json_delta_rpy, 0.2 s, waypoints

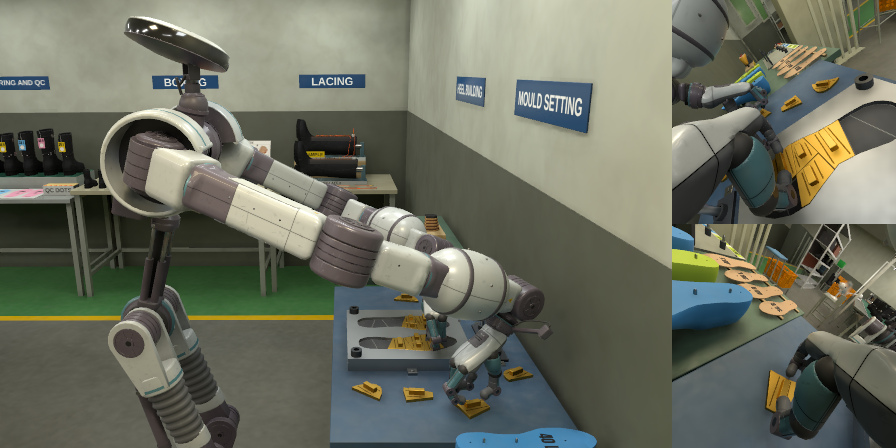R 720 -314 838, 0 0 -100, -95 -32 0, 21, tips 24 29 132, 25 88 134, 8 54 92. L 670 -80 854, 3 -4 -100, -1 100 -4, 16, tips 24 -32 133, 26 -83 135, 8 -56 79. Base. Camera 439 -1426 1547, -2 97 -26, 100 1 -1

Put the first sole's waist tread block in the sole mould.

{"right": {"position": {"x": -0.1, "y": 0.0, "z": -5.1}, "rotation": {"roll": -0.1, "pitch": -0.1, "yaw": 0.0}, "grip": 0.20, "thumb": {"thumb_x": 0.0, "thumb_y": -2.1, "thumb_z": 0.4}, "index": {"index_x": -0.1, "index_y": 1.7, "index_z": 0.5}, "middle": {"middle_x": 0.4, "middle_y": -0.8, "middle_z": 0.6}}, "left": {"position": {"x": -0.1, "y": 0.0, "z": -0.3}, "rotation": {"roll": -0.1, "pitch": -0.1, "yaw": 0.0}, "grip": 0.01, "thumb": {"thumb_x": 1.3, "thumb_y": -15.9, "thumb_z": -6.8}, "index": {"index_x": 2.8, "index_y": 16.0, "index_z": -7.8}, "middle": {"middle_x": 0.0, "middle_y": 0.0, "middle_z": -0.1}}, "base": {"forward": -0.1, "left": 0.1, "turn_left": 0.0}}
